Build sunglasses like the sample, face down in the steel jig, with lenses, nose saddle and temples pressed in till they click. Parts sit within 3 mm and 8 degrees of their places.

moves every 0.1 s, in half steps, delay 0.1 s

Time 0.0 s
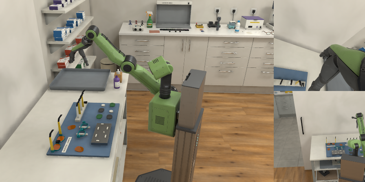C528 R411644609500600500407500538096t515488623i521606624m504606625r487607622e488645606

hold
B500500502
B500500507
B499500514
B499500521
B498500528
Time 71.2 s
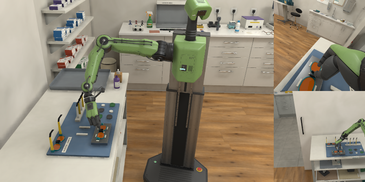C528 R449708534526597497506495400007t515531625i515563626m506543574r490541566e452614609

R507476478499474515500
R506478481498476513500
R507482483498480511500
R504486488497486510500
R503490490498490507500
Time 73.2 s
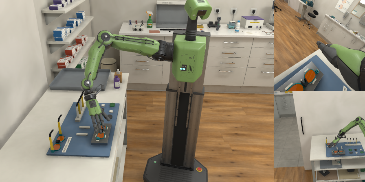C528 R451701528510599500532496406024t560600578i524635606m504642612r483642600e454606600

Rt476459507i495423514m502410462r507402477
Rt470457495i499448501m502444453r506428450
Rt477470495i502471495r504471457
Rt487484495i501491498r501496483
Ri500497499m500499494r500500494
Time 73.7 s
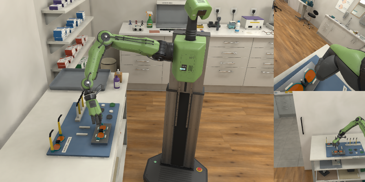C528 R451701528510599500532496405000t528548583i517550625m506544579r490540571e454606600

Rt496499498r500501495
R499512498t497498499e499512498
R499528498t498498499e499528498
R499542498t499499499e499540498
R499544498e500542500
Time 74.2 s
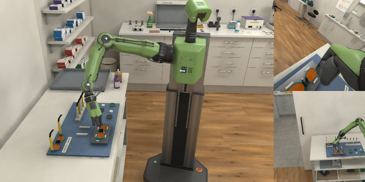C528 R451705528510599500532496405000t521544581i517548624m506543574r490540566e454609600

R502538499e500538500
R502520499e500520500
hold
hold
hold
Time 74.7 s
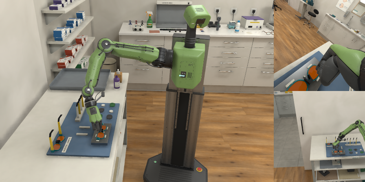C528 R451711528510599500533496406000t521544580i517548624m506543574r490540566e454616600

hold
R500516500499508504500
R503530501501516508500
R503530501501518508500
R503522501500514506500
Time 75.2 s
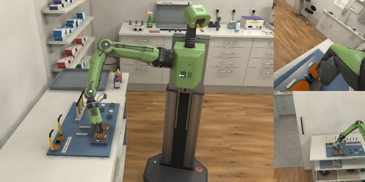C528 R451715528507600499526498403000t521544580i517548624m506543574r490540566e454617600

R501520504502512506500
R500520506502510506500
R499526511504508505500
R498530513503508503500
hold
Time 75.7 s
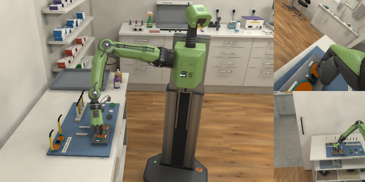C528 R451718528501600499516499401000t521544580i518545623m506543574r490540566e454617599

R499528515504500499500
R498518513503494495500
R499508509500490494500i499505502
R498496507500486494500
R499482503499482492500i499505502
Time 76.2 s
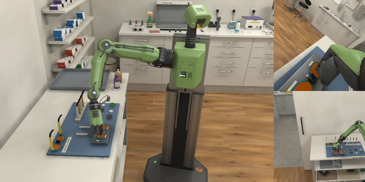C528 R451717528504600499519498402000t521544580i517546624m506543574r490540566e454618600

R498470501499480492500
R501468502499480492500i500499500
R501480515502474493500
R499494528504468492500
R498498537504466492500
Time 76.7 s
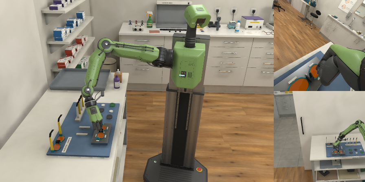C528 R451712530511599501539497408000t521544580i517548624m506543574r490540566e454617600

R498498539502468493500
R500498538500468494500
R502500537500468494500
R502500537500468494500
R500502536498472494500
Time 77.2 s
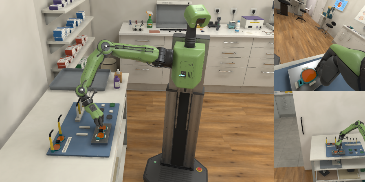C528 R451711541516599506565494424000t521544580i517547624m506543574r490540566e454619600

R501516523499486498500
R503528508499502504500
R503528501500508506500
R500522500500508506500
R499520503499506504500
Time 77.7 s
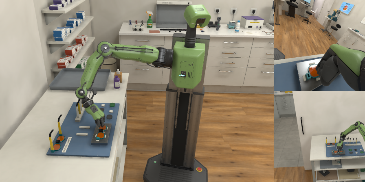C528 R451717545514599506569494428000t521544580i517547624m506543574r490540566e453621600

R497520505499506504500
R496524508499506504500
R494530508501506504500
hold
hold
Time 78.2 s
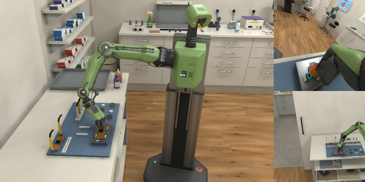C528 R451718544511599504566496425000t521544580i518545623m506543574r490540566e453622601

R494518506501498497500
R497506503501494496500
R498494501501492496500i499504501
R500482500501492496500
R502470499500490494500
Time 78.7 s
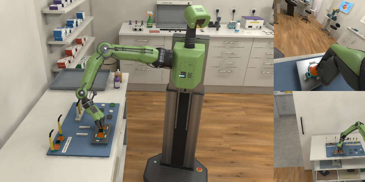C528 R450717545514599506569494428000t521544580i517546624m506543574r490540566e453622600

R501466497501490496500i500502501
R497478484497494503500
R493492468494498513500
R493498462491498518500
R495500466491500518500
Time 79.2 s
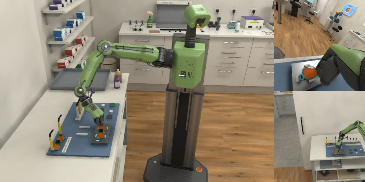C528 R449712540510599503573495432000t521544580i517548625m506543574r490540566e454618598

R497508480494504513500
R500518494499506509500
R499524503500506506500
R497522503499506504500
R494524506499506504500
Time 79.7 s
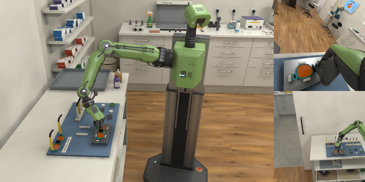C528 R449714536500600500571500430000t521544580i518547624m506543574r490540566e455617596

R492528507i499501500
R490530508501504502500
R490528508
R492518507502498499500i499505502
R493506504501494496500
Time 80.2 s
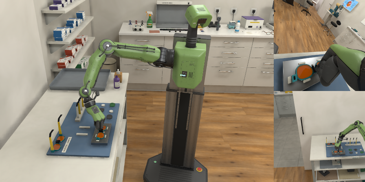C528 R449715536498600500569501428000t521543580i518545623m506543574r490540566e454618596

R494494502500492494500i499503501
R494484502502494493500i499504501
R494482502505506490500
R492486503507520489500i500501500
R489492506509528489500i500498500
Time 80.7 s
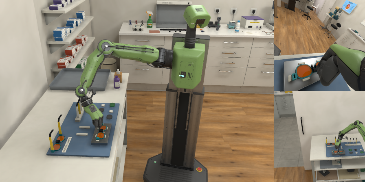C528 R448712537506600502569497428000t521544580i517550625m506543574r490540566e455617597

R485494507509530489500i500498500
R484494508508528487500
R485494507508528487500
R487496506508528487500
R487494506508528487500
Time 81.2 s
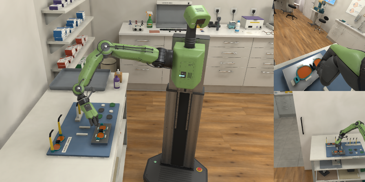C528 R444710539519598507547497412000t521544580i517547624m506543574r490540566e453620601

R485494507508528487500
R486496509506526487500
R492498507504516492500
hold
hold
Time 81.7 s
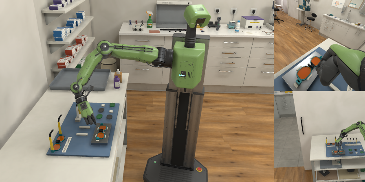C528 R442709540531595507528497404000t521544580i517546624m506543574r490540566e453621605

hold
Rt500500502i499504501
Rt499499515i498519504
Rt497483537i497539504
Rt495455541i497547501
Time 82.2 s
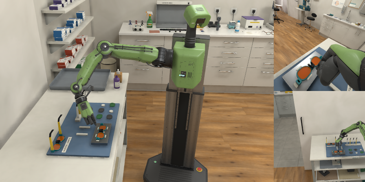C528 R442709540531595507528498404000t520544589i516554626m506543574r490540566e453621605

Rt496449528i500545496
Rt497459508
hold
Rt499493498
Rt500497499
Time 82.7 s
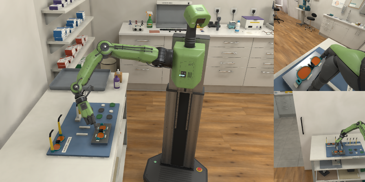C528 R442709540531595507528498404069t515490624i516604624m506543574r490540566e453621605

Rt500504501i499498501
R489498504500502500500t500513501i499490501
R472498510501504502500t500516501i500488501
R461498515499506504500t500512500i500487500
R457498517497506505500t500511500i500489500
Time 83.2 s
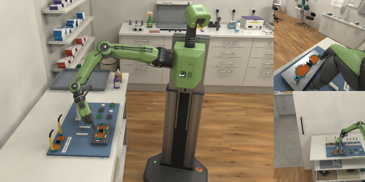C528 R438709542530595506526498404051t515502625i515593625m506543574r490540566e453622605

R456498519499506504500t500513500i500488500
R456496521499508504500t500514500i500488500
R458496520499508504500t500511500i500488500
R458494520497508505500t500509500i500488500
R457494523499506504500t500508500i500488500
